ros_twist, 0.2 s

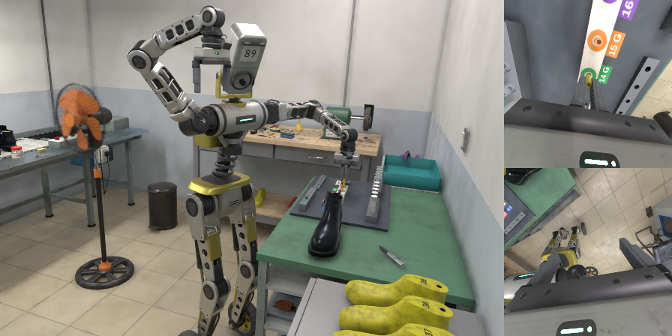R 251 -316 516, 0 0 -100, 0 -100 0, 110. L 349 442 76, 0 0 -100, -93 -36 0, 10. Base. Camera 1168 -1156 624, -63 72 -28, 74 67 4

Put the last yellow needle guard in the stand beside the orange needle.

right_twist: {linear: {x: 0.000, y: 0.000, z: 0.000}, angular: {x: 0.00, y: 0.00, z: 0.00}}
right_gripper: {position: 0.110}
left_twist: {linear: {x: 0.000, y: 0.000, z: -0.037}, angular: {x: 0.00, y: 0.00, z: 0.00}}
left_gripper: {position: 0.008}
cmd_vel: {linear: {x: 0.000, y: 0.000}, angular: {z: 0.00}}
